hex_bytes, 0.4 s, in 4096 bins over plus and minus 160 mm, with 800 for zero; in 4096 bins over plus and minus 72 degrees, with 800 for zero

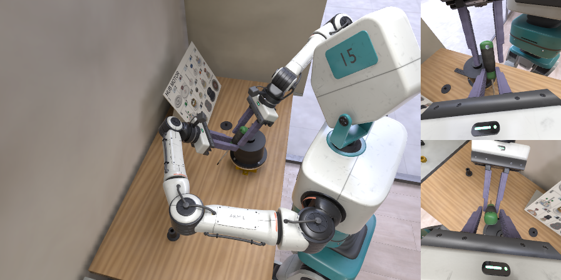R 74 793 706, -51 85 -14, -26 0 97, 50. L 52 826 700, 79 58 21, 26 0 -97, 27. Base. Camera 1052, -3 75 66, 100 4 0

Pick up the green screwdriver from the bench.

7FF80281A800800800EC3800800800800800800FFF800800800
